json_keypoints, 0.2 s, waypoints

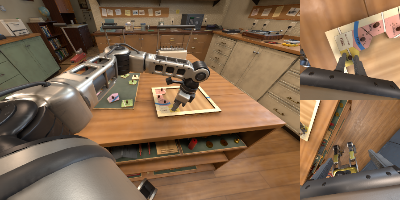R 305 -153 331, 0 0 -100, 0 -100 0, 110. L 470 178 35, -6 25 -97, 98 22 0, 24. Base. Head 38 41. Camera 106 52 397, 59 47 -66, 62 -78 0
{"right": {"points": [305.5, -152.9, 451.2, 305.5, -87.9, 331.2, 305.5, -217.9, 331.2]}, "left": {"points": [476.8, 147.3, 150.7, 491.2, 182.6, 34.8, 448.1, 172.8, 34.9]}, "base": [0.0, 0.0, 0.000], "head": [0.669, 0.717]}

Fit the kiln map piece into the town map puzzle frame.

{"left": {"points": [476.1, 148.2, 160.7, 490.6, 183.4, 44.8, 447.5, 173.6, 44.8]}}
